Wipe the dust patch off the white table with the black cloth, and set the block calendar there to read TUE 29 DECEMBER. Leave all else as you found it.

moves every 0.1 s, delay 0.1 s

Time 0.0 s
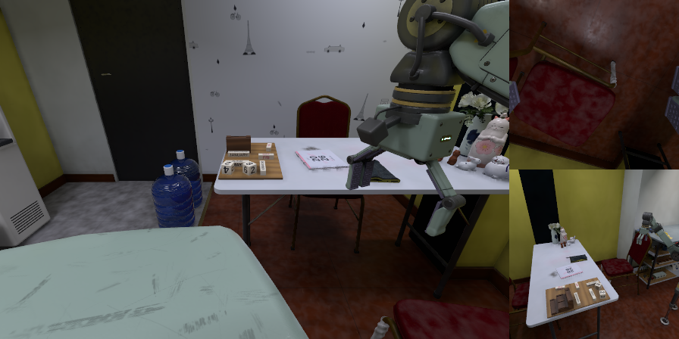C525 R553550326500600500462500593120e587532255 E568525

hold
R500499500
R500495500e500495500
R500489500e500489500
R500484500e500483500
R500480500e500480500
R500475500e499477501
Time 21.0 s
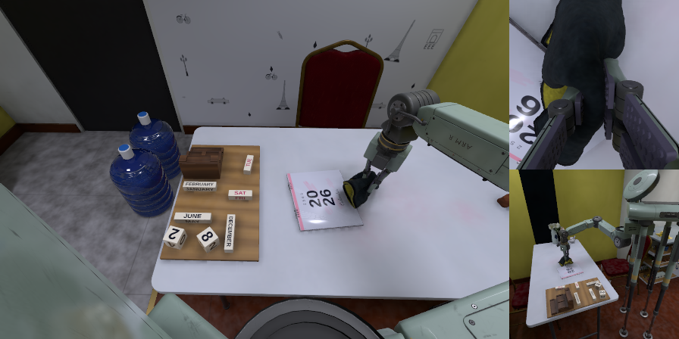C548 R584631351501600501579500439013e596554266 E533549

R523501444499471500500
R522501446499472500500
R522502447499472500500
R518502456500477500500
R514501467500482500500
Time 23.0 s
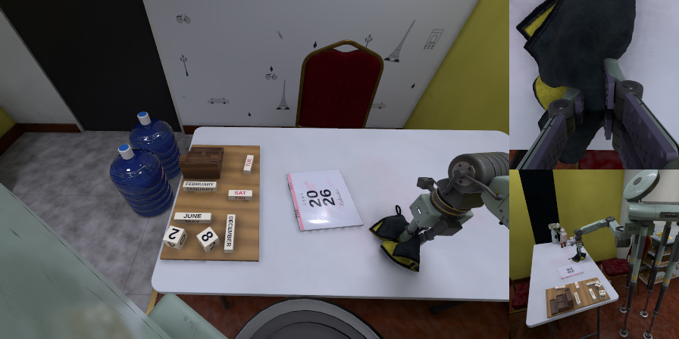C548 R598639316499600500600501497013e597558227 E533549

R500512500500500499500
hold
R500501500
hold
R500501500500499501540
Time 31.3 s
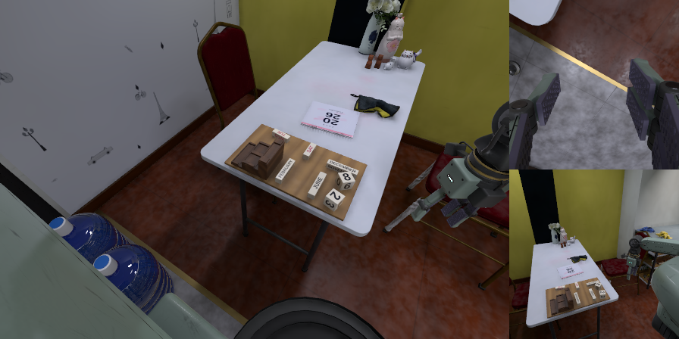C548 R598610316500600500600500497060e592545225 E533549

B484525481
B485524482
B486522484
B488520486
B489518487
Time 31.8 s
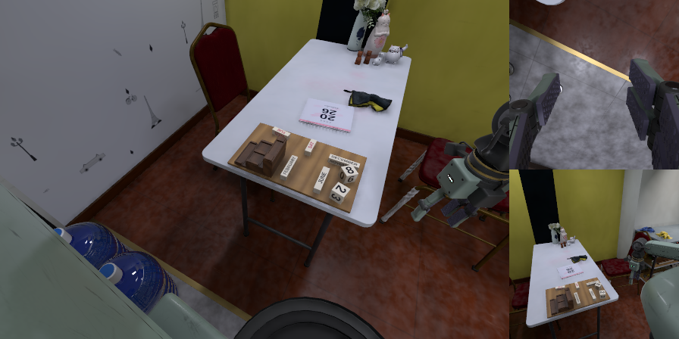C548 R598610316500600500600500497060e593545226 E533549

B490515489
B491513490
B492512491
B494510493
B496507495
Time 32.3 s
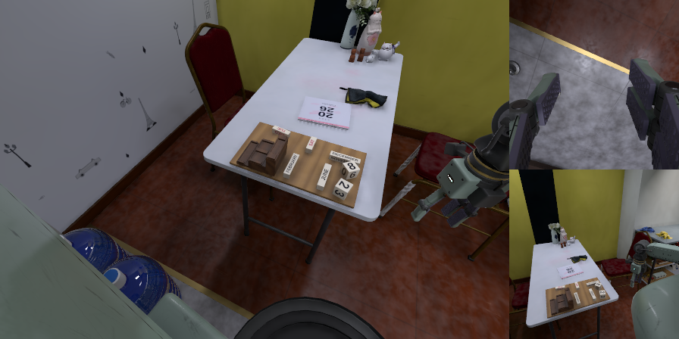C548 R598610316500600500600500497060e593545226 E533549

B497504496
B498503498
hold
hold
hold
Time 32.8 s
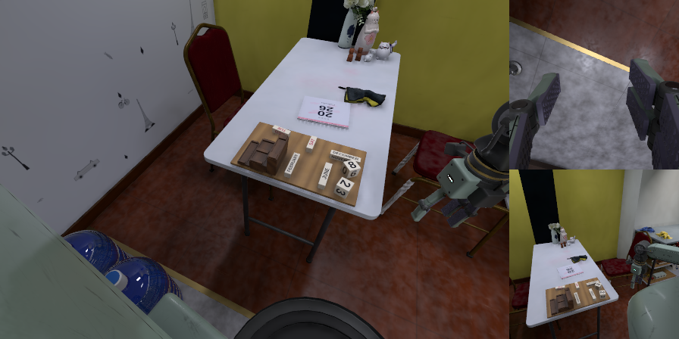C548 R598610316500600500600500497060e593545226 E533549

hold
hold
R496502511506498502500
R492505523512495503494
R488510535516493504500
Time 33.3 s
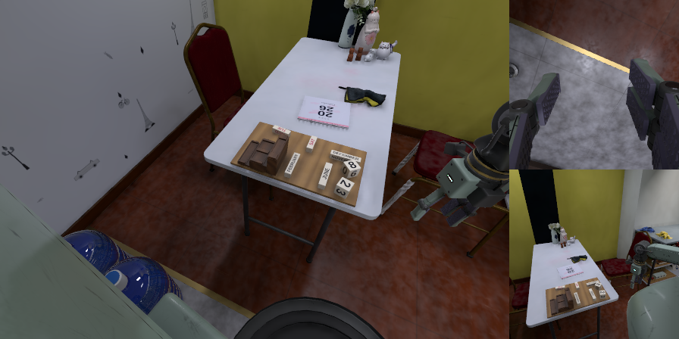C548 R598611318499600503600501498060e594546226 E533549

R485513545518492504500
R484516551519492504500
R483517552519492504500
R483518551518492503500
R483520551519493502500
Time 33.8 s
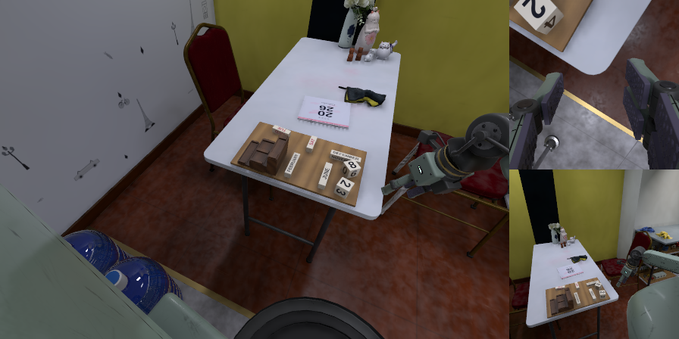C548 R590617341489594532599507513054e598561230 E533549

R484521550520493502500
R485519547521493502500
R487517538521494501500
R491513526518495500500
R496506513511497500500
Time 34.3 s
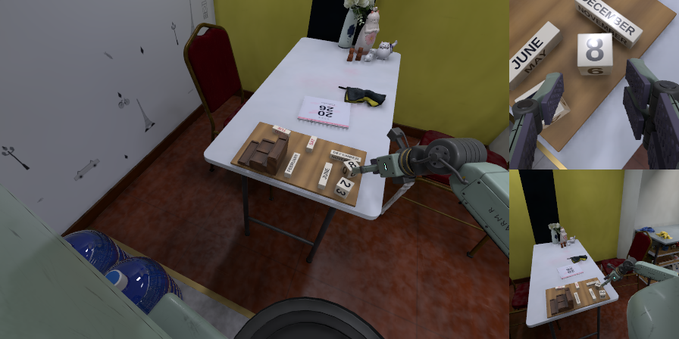C548 R582628365480577560596503528054e600582238 E533549

hold
hold
hold
R499509504500502500500
R497518508500503500500
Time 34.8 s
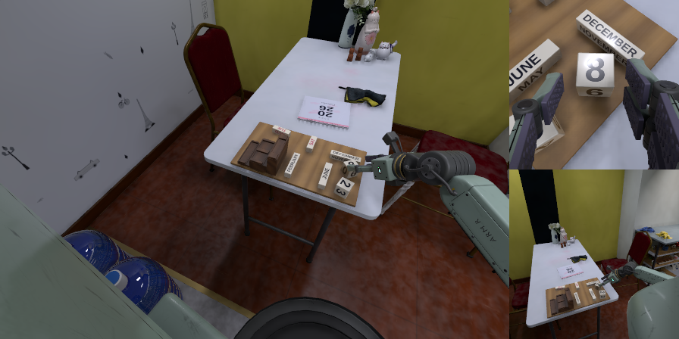C548 R581629369479571567595500530054e600588238 E533549

R496520510
R497518509
R498514507
R499510505
hold
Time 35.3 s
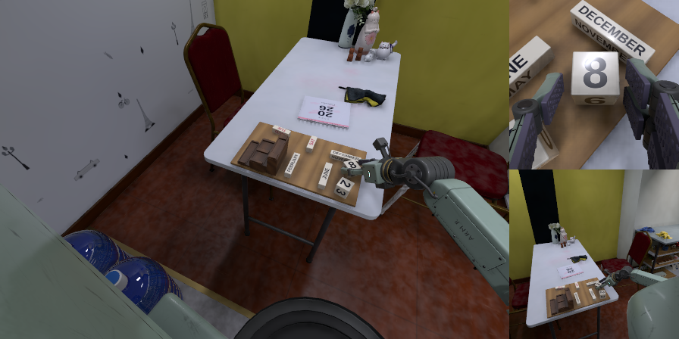C548 R580638373480571568596500528054e600591241 E533549

R500501501
hold
R500500500500500500477
hold
hold
hold
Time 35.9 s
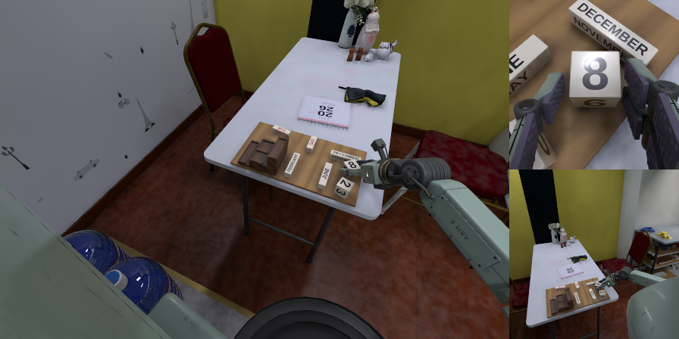C548 R580639374480571568596500528050e600592242 E533549

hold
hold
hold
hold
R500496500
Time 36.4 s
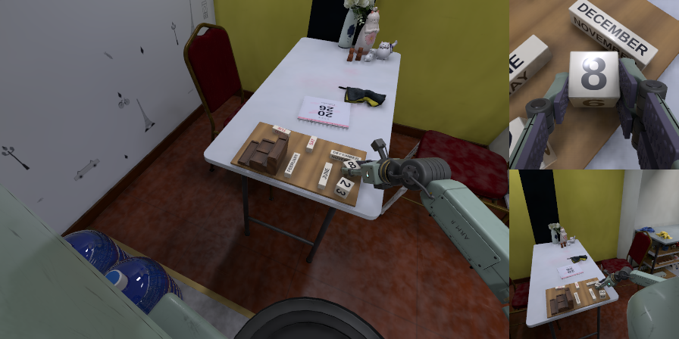C548 R580639374480571568596500528039e600592242 E533549

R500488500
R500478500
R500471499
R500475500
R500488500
